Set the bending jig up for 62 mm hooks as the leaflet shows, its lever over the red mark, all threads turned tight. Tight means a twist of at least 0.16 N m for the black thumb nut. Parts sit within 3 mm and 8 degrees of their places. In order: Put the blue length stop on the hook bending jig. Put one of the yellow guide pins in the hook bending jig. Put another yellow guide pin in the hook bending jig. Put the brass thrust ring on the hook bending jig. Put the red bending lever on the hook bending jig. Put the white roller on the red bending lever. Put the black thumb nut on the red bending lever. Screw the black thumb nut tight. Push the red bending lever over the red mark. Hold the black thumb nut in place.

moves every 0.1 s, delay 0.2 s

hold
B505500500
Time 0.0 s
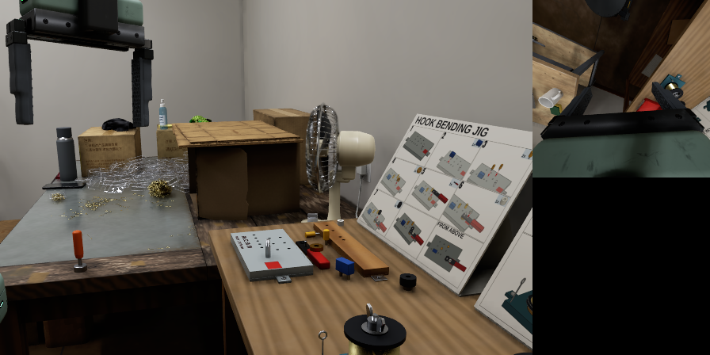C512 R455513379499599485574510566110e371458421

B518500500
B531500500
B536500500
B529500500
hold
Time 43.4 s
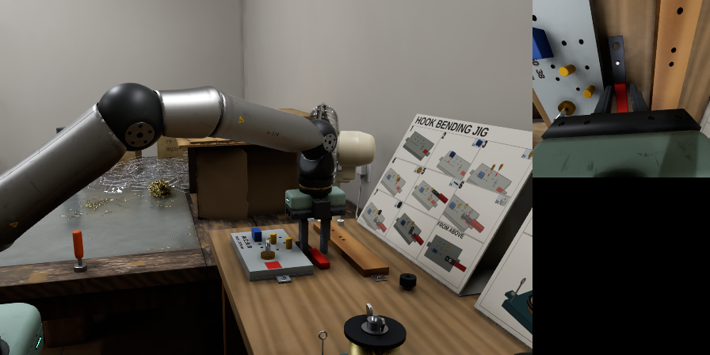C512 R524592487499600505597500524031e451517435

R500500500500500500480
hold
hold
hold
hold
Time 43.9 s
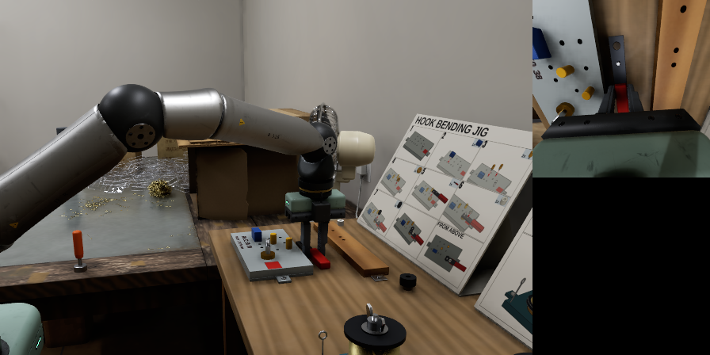C512 R524593488499600505597500524021e451517435

hold
R500496500
R500490500
R499480500
R498474498
R494473490
R489477481
R482483472500501500500
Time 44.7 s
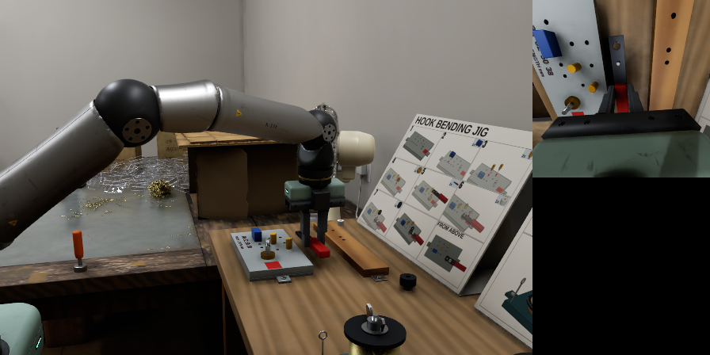C512 R524584487499600505597500524021e448513434

R477489465
R474491459
R474492459500501501500
R477495465e475481479
R482498473e480487484
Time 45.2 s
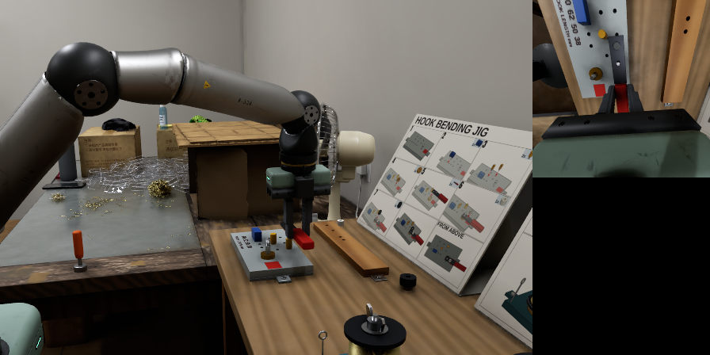C512 R514577471499600505597499523021e437501423

R489502483e488493491
R494504492
R498505497
R500503499
hold
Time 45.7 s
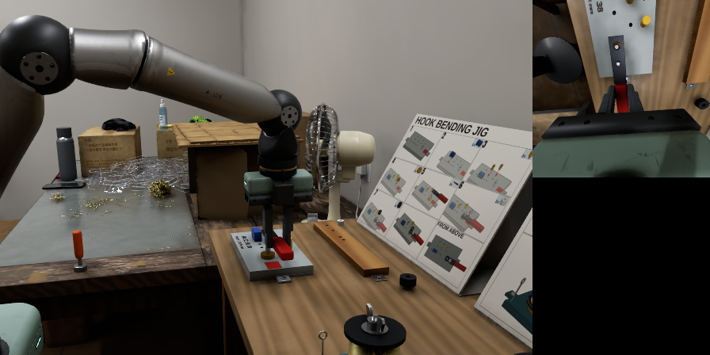C512 R505577458499600505598500522021e428494416

R500500500
hold
R500500500
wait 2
R500501500
R500502500
R500503500
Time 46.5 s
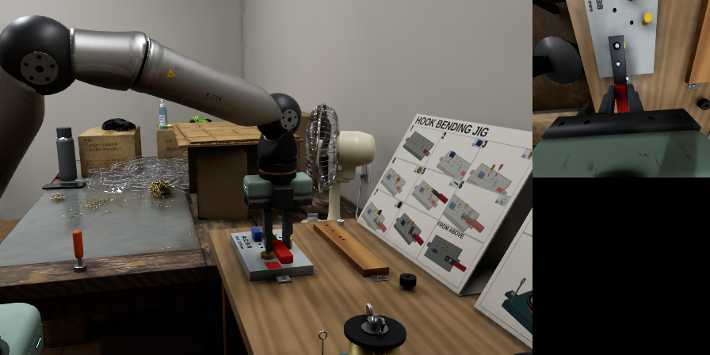C512 R505578458499600505598500522021e428495416

R500504500
R500506500
R500508500
R500511500
R500513500
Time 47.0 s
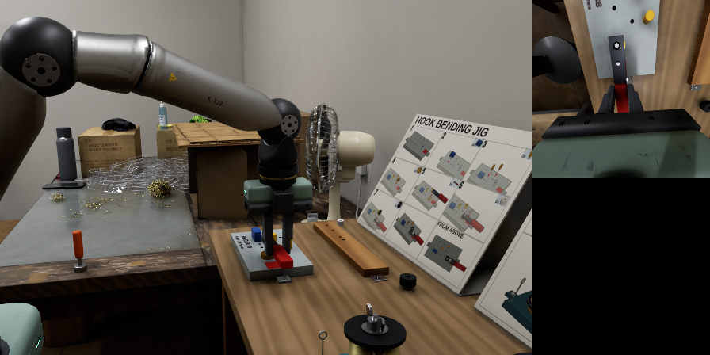C512 R505581458499600505598500522021e429495416

R500513500503500500500
R500511500506500501500
R500508499508500502500
R500505499507500502500
R500503499504501501500
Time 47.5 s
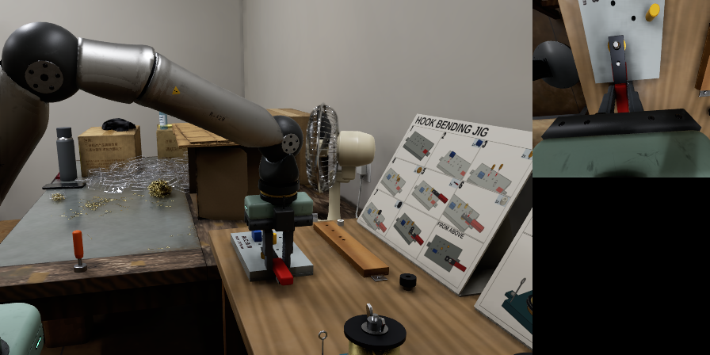C512 R505587458497599511598500522021e431497414

R500501499
R500500499500500500500
hold
R501500499500500500515
hold
hold
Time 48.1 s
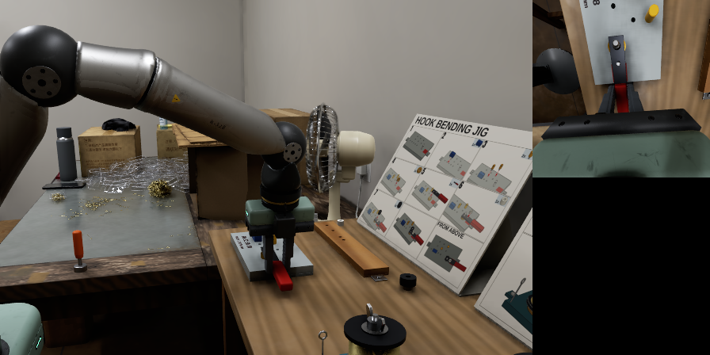C512 R505588458496598518598500521021e431498410

hold
hold
hold
R500496500
R500491500
R500484501
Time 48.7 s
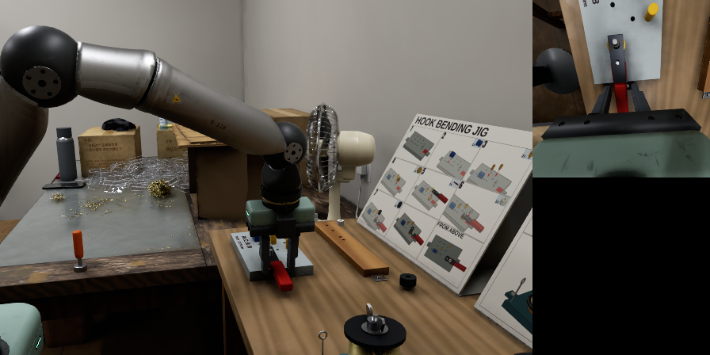C512 R505587458496598517598500521036e431498411

R502480505500502500500
R507481515502507499500
R513487527504511499500
R519493539505516498500
R522498548506520497494
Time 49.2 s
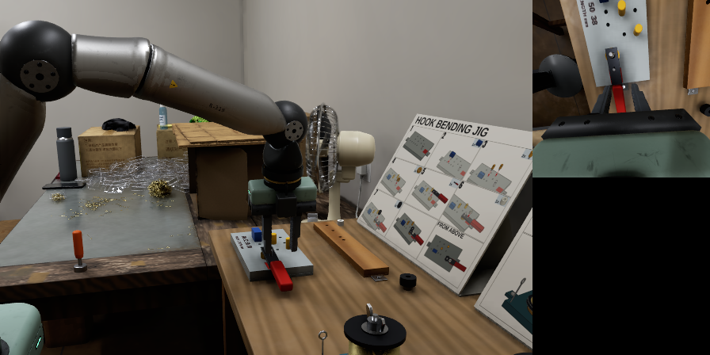C512 R508578465499598521599498512036e431497414

R524499552507521497500
R525499552508522497500
R525500552508522496500
R525499551507522496500
R526500551507522496500
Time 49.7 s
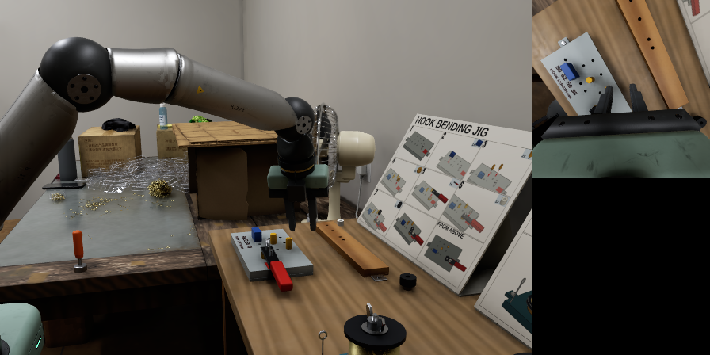C512 R521577492514594530596494472030e438502427

R526500551507522496500
R525499551507522496500
R525499550507521496500
R525499550508521496500
R525500547507521497500
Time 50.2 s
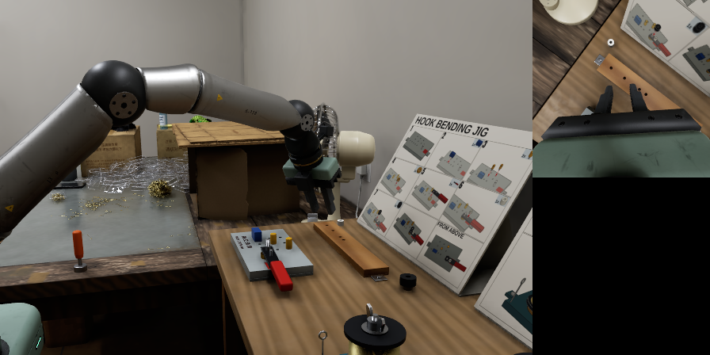C512 R535577520533589532576495436030e444510448

R521503540506518497500
R516506531504513497500
R510509517502507498500
R506513508501503499500
R504511501
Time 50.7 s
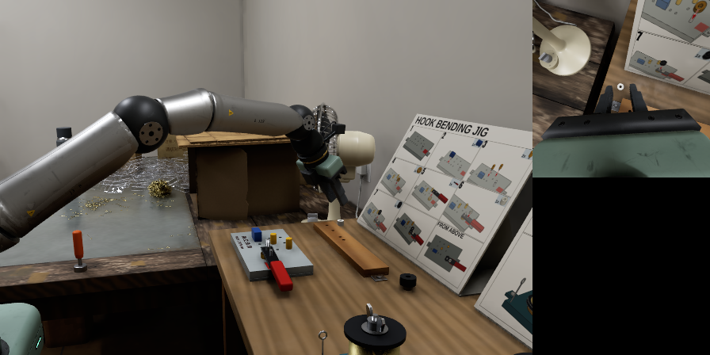C512 R545579539545584529555499417030e447524467

R501508501
hold
R500502500
hold
hold
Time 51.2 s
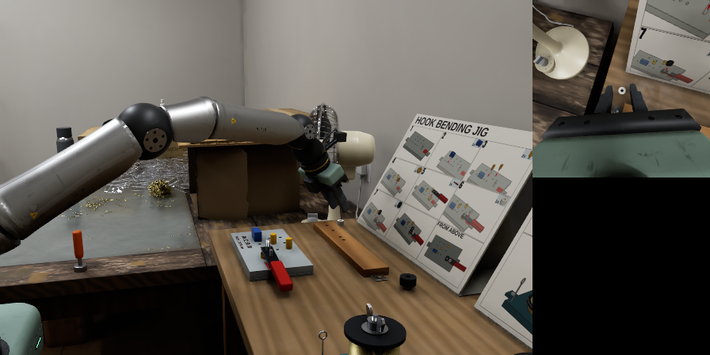C512 R546583540546584529555500416030e447526468

hold
R501505500
R502511501
R503516502
R503516503
R503513502
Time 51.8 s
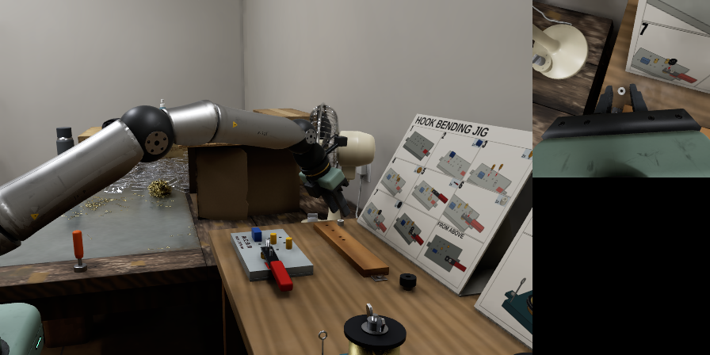C512 R546586540546584529555500416030e448527468

R503509501
R502504500
R500502500
hold
R500500500500500500477
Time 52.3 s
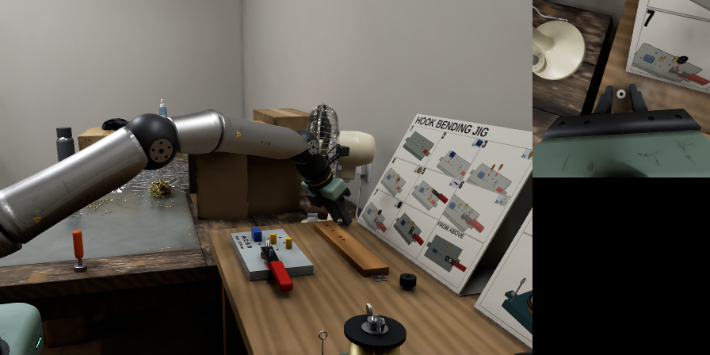C512 R548591541546584529555500416030e449530469

hold
hold
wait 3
R500497500
R500494500
R500490499500501500500
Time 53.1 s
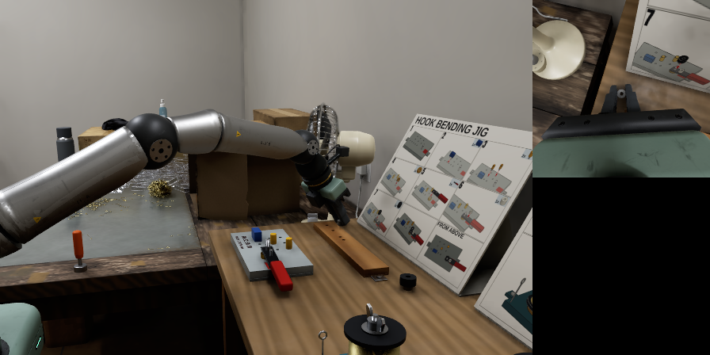C512 R548591541546584529555500416015e449530469

R498487497500502500500
R494485490501505500500
R489486481501509501500
R482490469501513502500e481462483
R477493460501517502500
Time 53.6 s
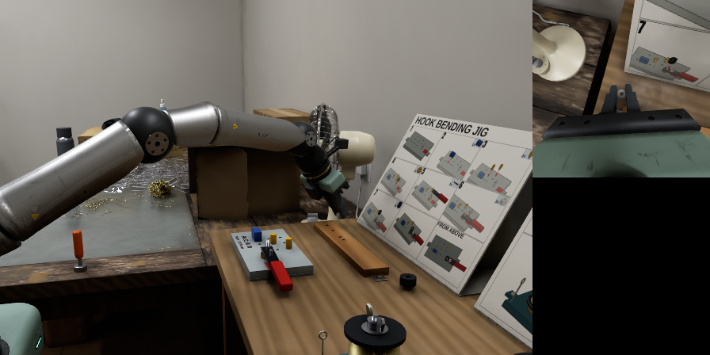C512 R547586539547584528551500414015e447526468

R474494455502520502500
R473495454502521503500
R473495453501521503500
R474495454501520502500
R473495455501520502500
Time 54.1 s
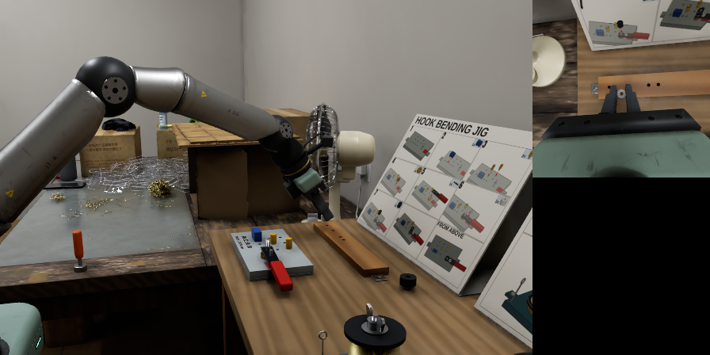C512 R533581515551585514517505402015e429501459

R473495454501521503500
R473495454501521503500
R473495454502520502500
R473494455502520502500
R473495457501520503500
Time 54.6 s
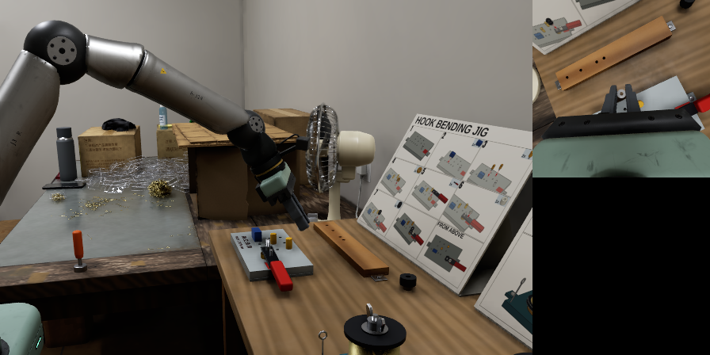C512 R518579490550586496479508403015e413489453

R477498462501518503500
R481500470501514502500
R488503482500509501500
R494504492
R498505498
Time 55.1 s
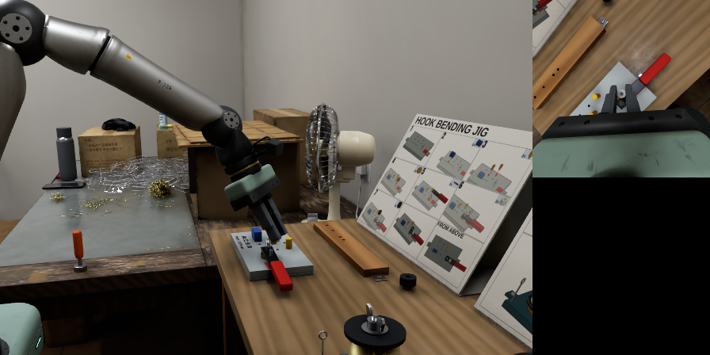C512 R505577469544588484449510415015e404484448

R500503500500501500500
hold
R500501500
hold
hold
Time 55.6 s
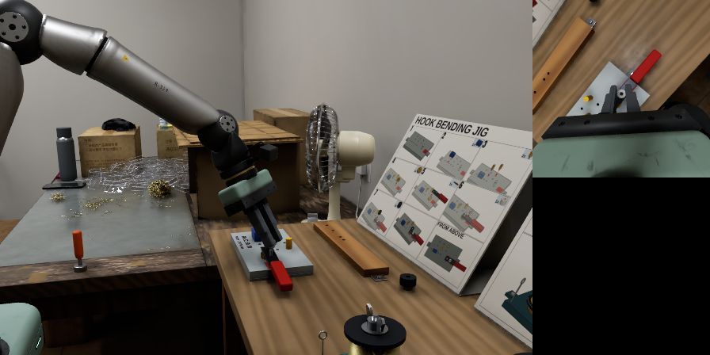C512 R504579468543588483447510416015e405484449

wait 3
R500501500
R501502500499500500500
R501504501
R500505501
R500504500
R500503500
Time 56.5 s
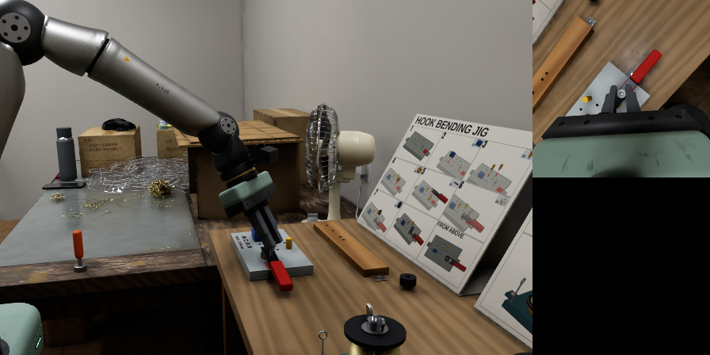C512 R504580469543588482447509416015e405485450

hold
hold
hold
R500502500
R500505501
R500506501
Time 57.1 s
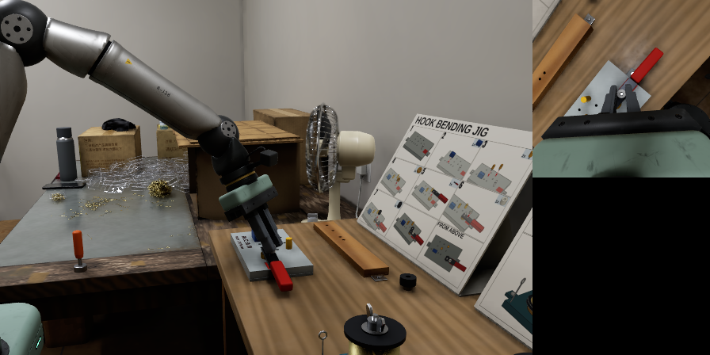C512 R504581469544588482447509416015e406485450

R499505500
R499503500
hold
hold
R500501500500500501515
